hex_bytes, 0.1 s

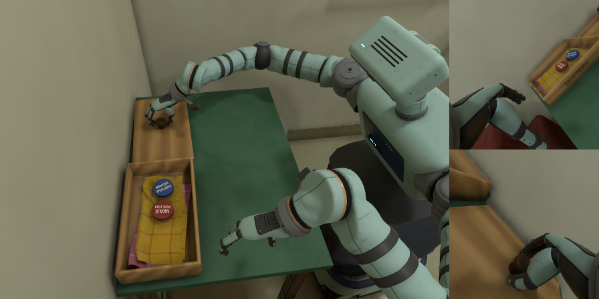R -210 691 727, -17 99 -3, -97 -17 -17, 37, tips 13 13 105, 18 64 106, 3 61 105. L 47 548 246, -9 100 -1, 99 9 13, 78, tips 13 7 104, 18 -83 106, 3 -85 105. Base. Camera 723, 0 75 66, 100 0 0

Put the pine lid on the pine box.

800800800800800800A3B80080E8008007E78008007ED800800800800800800800080800800800800800800800800800800800800
